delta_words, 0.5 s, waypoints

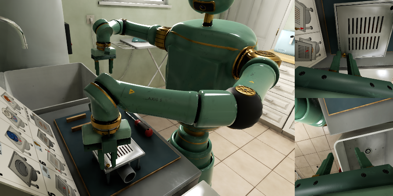R -194 366 907, -1 100 0, -81 0 -58, 60. L -75 404 356, 0 100 -2, 94 0 33, 19. Base. Camera 499, 4 48 87, 100 -8 0

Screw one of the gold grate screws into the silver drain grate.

R right 0 L left 1 up 1 ccw 63 tipleft 1 B500500500
